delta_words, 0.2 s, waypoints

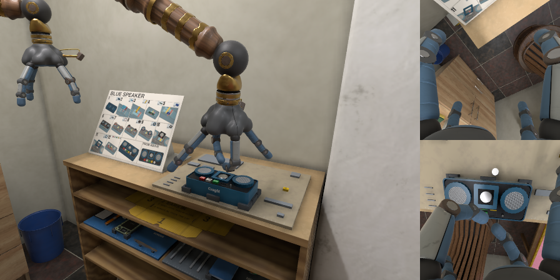R 40 264 618, -3 99 12, 33 12 -94, 14, tips 0 -17 163, 142 0 161, 0 17 163, -145 0 158. L -568 112 874, 0 100 0, 95 0 -30, 195, tips 0 110 179, 110 0 179, 0 -110 179, -110 0 179. Camera 373, 0 29 96, 100 -1 0

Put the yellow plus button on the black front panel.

R right 11 up 4 near 1 cw 20 tipright 1 close 1t500500500i505500496m500500500r500500500 L right 1 tipaway 0
